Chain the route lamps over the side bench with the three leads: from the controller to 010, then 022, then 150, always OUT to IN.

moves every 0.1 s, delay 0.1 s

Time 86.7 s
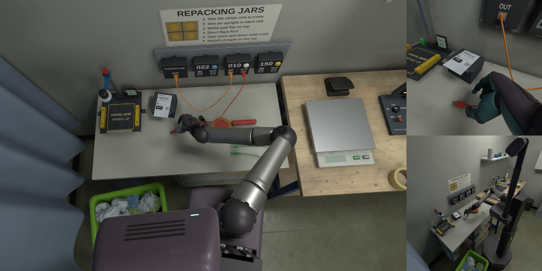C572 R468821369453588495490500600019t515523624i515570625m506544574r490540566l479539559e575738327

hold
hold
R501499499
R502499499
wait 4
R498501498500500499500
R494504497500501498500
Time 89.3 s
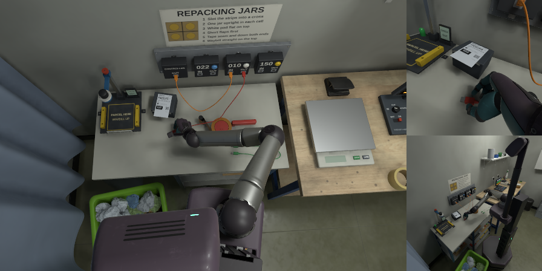C572 R461830367458590496491500600010t516529623i516565625m507543574r490540566l478539559e566746330

Rt500495501i499506501m500500501r500500501l501500501
Ri499504501
Ri499507502
Ri500503501
R501499499i500501500
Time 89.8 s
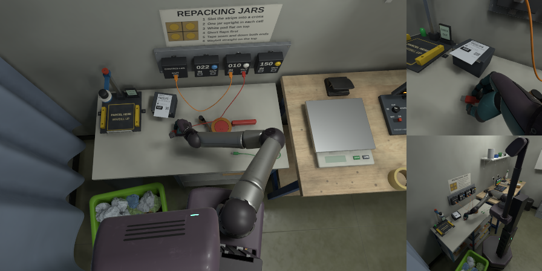C572 R461833367455589496491500600014t515527624i515567626m507543575r490540566l479539560e567749328

hold
Rt500504501i500495500
Rt500504500
Rt500505500i500495500
Rt500505500i500494500
Ri501494500
Rt500504500i501494500
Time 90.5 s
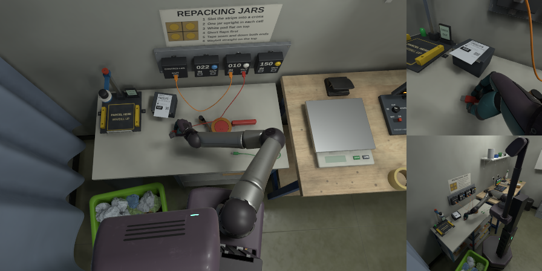C572 R461833367455589496491500600006t515531624i515562626m506543575r490540566l479539560e567749328

Rt500505498i501494498m500500499r500500499
Rt501516495i502484494m500500497r500500497l500500498
Rt502525490i504475488
Rt503529488i505472487m500500497r500500497l501500497
Rm500500497r500500497l501500497
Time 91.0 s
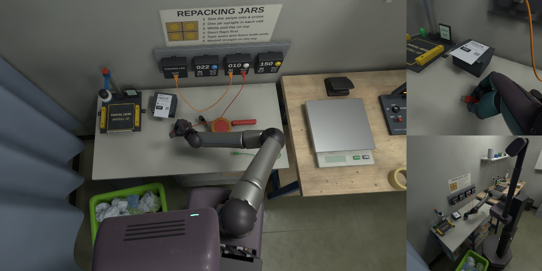C572 R461833367455589496491500600003t515533624i516558625m506544572r490540564l479539558e567749328

Rm500500497r500500497
Rm500500497r500500497l500500498
Ri504472486m500500497r500500497l500500498
hold
Rm500500497r500501497l500501498
hold
